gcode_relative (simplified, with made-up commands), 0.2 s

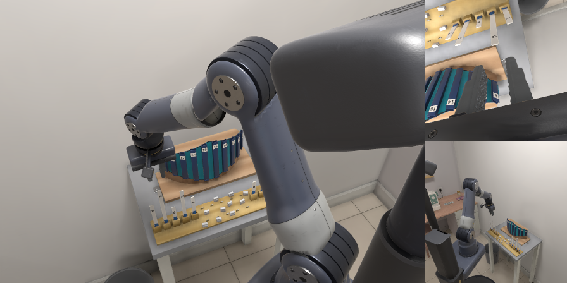R 525 31 246, 15 -7 -99, 43 90 0, 25. Base. Camera -66 370 976, 53 -50 -68, -71 -70 -4

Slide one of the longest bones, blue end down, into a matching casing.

G91 G1 X3.1 Y0.5 Z-9.6 A-0.2 B-0.1 C0.5 S21.5
